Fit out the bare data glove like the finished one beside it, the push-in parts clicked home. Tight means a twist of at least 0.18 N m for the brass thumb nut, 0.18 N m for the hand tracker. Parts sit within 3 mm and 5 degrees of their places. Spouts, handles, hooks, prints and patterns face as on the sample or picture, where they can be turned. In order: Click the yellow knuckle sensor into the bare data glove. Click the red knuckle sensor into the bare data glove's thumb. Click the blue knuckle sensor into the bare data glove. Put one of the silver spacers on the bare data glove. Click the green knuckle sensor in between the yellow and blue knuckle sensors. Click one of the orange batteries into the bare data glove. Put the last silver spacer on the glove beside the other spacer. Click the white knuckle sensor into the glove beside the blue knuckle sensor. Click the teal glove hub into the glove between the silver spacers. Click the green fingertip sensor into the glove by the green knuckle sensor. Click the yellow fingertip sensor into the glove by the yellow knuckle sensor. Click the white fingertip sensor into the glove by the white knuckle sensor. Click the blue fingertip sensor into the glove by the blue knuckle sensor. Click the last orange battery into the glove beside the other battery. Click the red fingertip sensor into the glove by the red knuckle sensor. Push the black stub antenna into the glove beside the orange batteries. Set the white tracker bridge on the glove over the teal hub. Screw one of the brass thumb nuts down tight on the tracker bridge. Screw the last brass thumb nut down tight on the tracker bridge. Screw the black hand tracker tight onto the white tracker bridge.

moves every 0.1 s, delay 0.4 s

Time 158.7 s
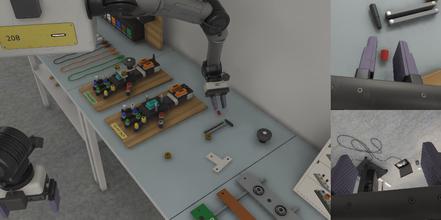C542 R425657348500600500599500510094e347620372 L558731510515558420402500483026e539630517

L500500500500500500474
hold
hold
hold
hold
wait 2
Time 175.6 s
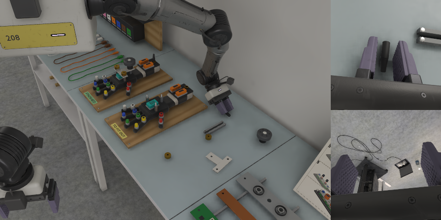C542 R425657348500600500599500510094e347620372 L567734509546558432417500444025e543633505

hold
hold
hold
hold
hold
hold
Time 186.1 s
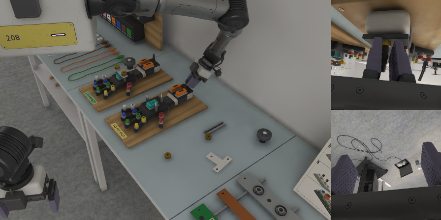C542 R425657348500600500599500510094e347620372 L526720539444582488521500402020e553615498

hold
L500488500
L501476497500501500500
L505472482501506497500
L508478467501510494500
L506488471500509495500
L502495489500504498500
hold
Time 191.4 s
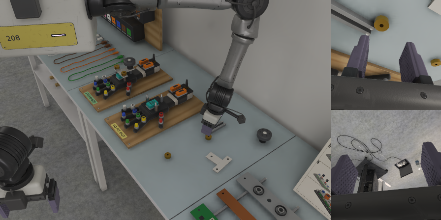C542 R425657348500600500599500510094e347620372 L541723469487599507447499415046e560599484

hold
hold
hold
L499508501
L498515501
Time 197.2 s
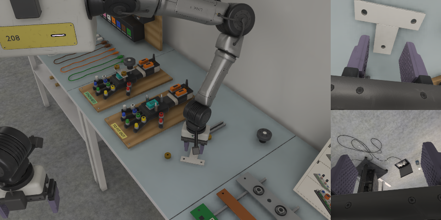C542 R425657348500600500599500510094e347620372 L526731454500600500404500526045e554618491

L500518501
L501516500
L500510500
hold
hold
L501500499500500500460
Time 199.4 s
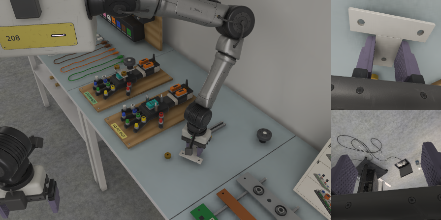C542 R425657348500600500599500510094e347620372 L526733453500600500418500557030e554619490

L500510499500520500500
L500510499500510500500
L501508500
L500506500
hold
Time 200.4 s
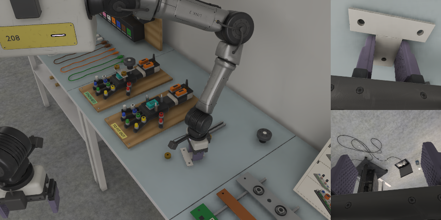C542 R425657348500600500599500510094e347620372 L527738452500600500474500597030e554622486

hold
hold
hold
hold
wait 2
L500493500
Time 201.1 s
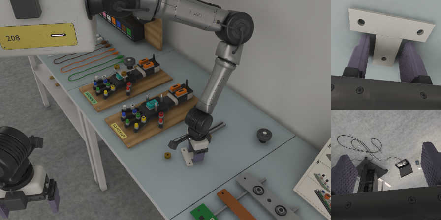C542 R425657348500600500599500510094e347620372 L527738452500600500474500597045e554622486

L500486500
L501482500
L500483500
hold
L500496500
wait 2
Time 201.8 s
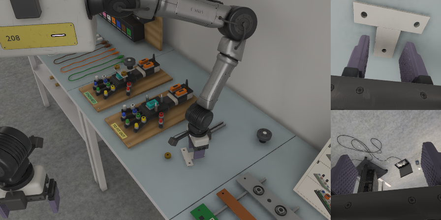C542 R425657348501600500599499510094e347620372 L527732452500600500474500597045e556616486

L500491500
L499479500
L500466500
L501460500
L501464499
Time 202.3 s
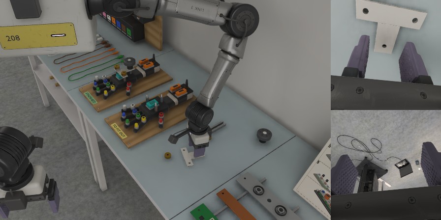C542 R425657348500600500599500510094e347620372 L527730452500600500474500597045e556614485

L500473500
L499486500
hold
hold
hold
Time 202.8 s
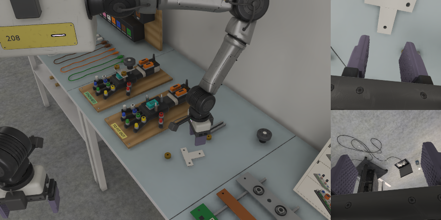C542 R425657348501600500599499510094e347620372 L527714452500600500474500597045e560600481

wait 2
L499500499
L495502496499499501500
L490503492
L485505488498498502500
L481505483497496503500
L477506479495495503500
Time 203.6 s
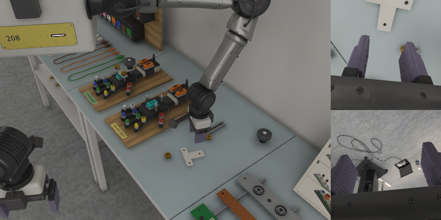C542 R425657348500600500599500510094e347620372 L527712452500600500474500597045e560596480

L474505476495494504500e492531511
L472505474495492504500e490535515
L472503473494490504500e488536517
L472500470493488505500e485538517
L475497470494486505500e482539520
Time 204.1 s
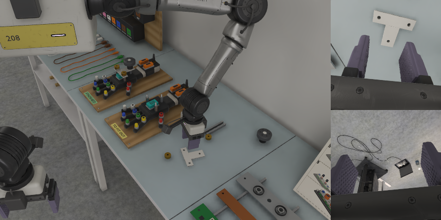C542 R425657348500600500599500510094e347620372 L518714444496600494468504595045e558607483

L479495472495484505500e477541523
L484493475495482505500e473541526
L491492479496480504500e469539528
L498491484497478504500e466537530
L505491489498476504500e462534531
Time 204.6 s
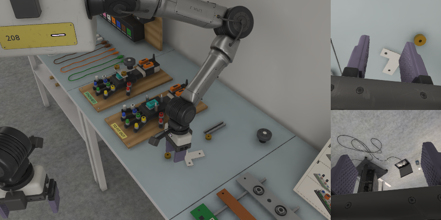C542 R425657348500600500599500510094e347620372 L504714430490598483449510585045e550627493

L511492497499475504500e458532533
L517492506501474503500e455528533
L521493515503473503500e453524533
L524495523504473503500e452519532
L525496531505473502500e452515531
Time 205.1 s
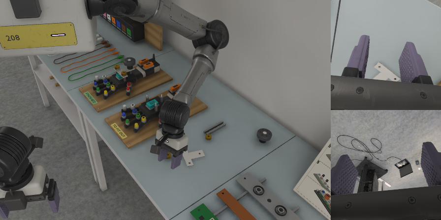C542 R425657348500600500599500510094e347620372 L502710421491596474420508560045e532645508

L525497538506474502500e452511529
L523498544507475502500e453508526
L520499547508476502500e454504524
L516498549508477501500e457502520
L512498548508479501500e460499518
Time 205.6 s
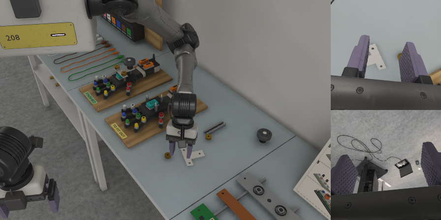C542 R425657348501600500599499510094e347620372 L514707432498597477401501517045e509654525

L509498547508481501500e464498515
L507497542507484501500e469497512
L504497537506486501500e474497510
L502497530505489501500e479497508
L501498523504492501500e484498505
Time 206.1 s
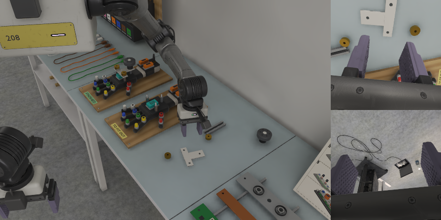C542 R425657348501600500599499510094e347620372 L523706456501600490403498476045e487655536

L500498515503495501500e490499503
L500499507501497500500
hold
hold
hold
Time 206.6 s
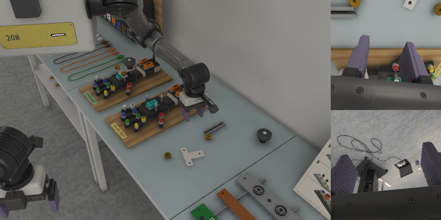C542 R425657348500600500599500510094e347620372 L524704472500600499410500456045e477653539

L500500500
hold
L500500499
L499501496499501501500
L497501493496503502500
L495501489494504503500e503499501
L494500486492504504500e504499501
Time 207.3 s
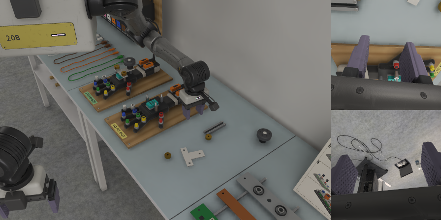C542 R425657348500600500599500510094e347620372 L524704473500600500411500455045e476653540

L492500481490505504500e504499500
L490499477487506505500e503499500
L488497474485507506500e504499500
L487495472484507507500e505500500
L486493469482507507500e506500499
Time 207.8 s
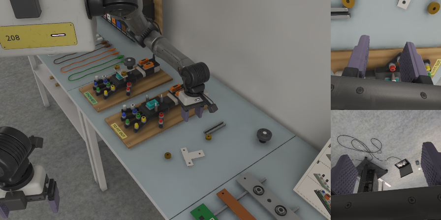C542 R425657348500600500599500510094e347620372 L523704469496600492409493459045e478653539

L485490466479506508500e506500500
L484487465478505508500e507499500
L484483465477504509500e507499500
L485480465475503509500e508499499
L486476464474501509500e508499499
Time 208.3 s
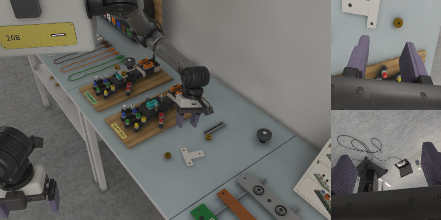C542 R425657348500600500599500510094e347620372 L516703456483593468407475474045e480653539

L489473466474499510500e509499499
L493470467475497510500e509499498
L497468470475494511500e509499498
L501467472476491511500e509498498
L507470475478488512500e510499498
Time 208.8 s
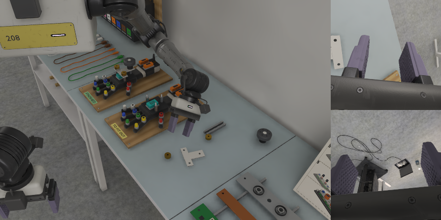C542 R425657348500600500599500510094e347620372 L508692436466566432412452497045e485653538

L513472478480486513500e510499498
L518476481483484514500e510499498
L522481485487482514500e509498498
L525488487491480515500e509499498
L527496490495479515500e510499498
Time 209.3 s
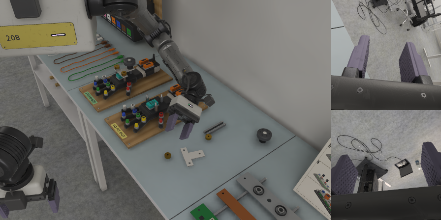C542 R425657348500600500599500510094e347620372 L508676421469526408423437508045e490652537

L528505494499479516500e510499497
L527514497503480517500e510498497
L524522500507481517500e510498497
L519528502511483517500
L514534505515485518500
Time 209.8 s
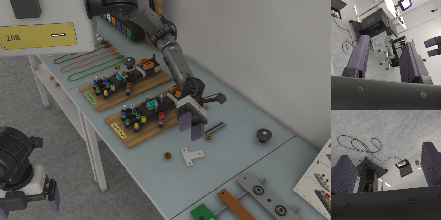C542 R425657348500600500599500510094e347620372 L519670415495505400438422499045e495651536

L509539508518487519500e510497497
L507542512521488518500e508498496
L507541516523488516500e507499496
L511535521524487513500e507500497
L512528524524488510500e505501497
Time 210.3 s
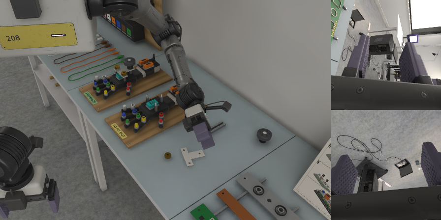C542 R425657348500600500599500510094e347620372 L530683415524526407471410467045e501650535

L508524525524490510500e504501497
L504522525523492510500e504501496
L500519526522493511500e504500497
L497516526520494510500e504500497
L495512525519496510500e504500497
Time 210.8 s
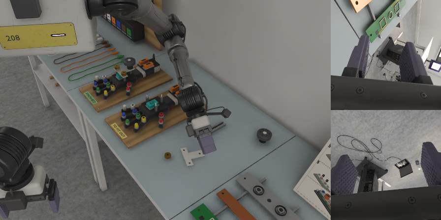C542 R425657348500600500599500510094e347620372 L535702425531566432502428431045e504650533

L493510524518497510500e504501497
L492507522517498510500e504501497
L491505521516499509500e503501497
L491503519514500509500e503500497
L491502517512500508500e502500498
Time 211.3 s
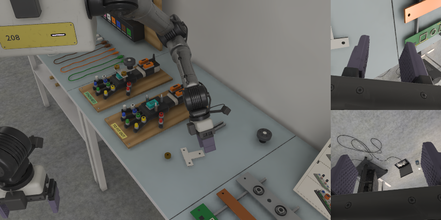C542 R425657348500600500599500510094e347620372 L534710438522591464520459411045e506650532

L493501515511500507500e502501498
L493500513509500506500e502501498
L494499511508500505500e502500499
L495499509506500504500e501500499
L497499506504501503500e501500499
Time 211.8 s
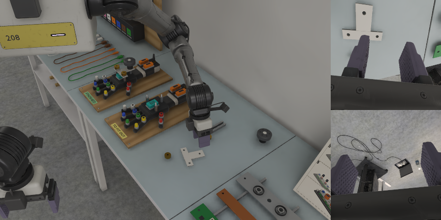C542 R425657348501600500599500510094e347620372 L530712448508599488526486404045e507650531

L498499503503501502500
hold
L500500500
hold
hold
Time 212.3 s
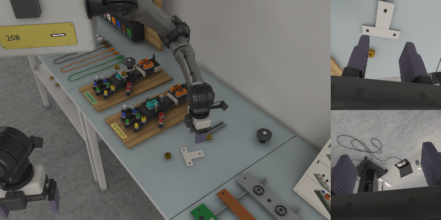C542 R425657348500600500599500510094e347620372 L527712452501600499525499403045e508650530

L499510500
L499521500
L499534499499499501500
L499539499e490514490
L499536500e490514490
L499527500e493510492
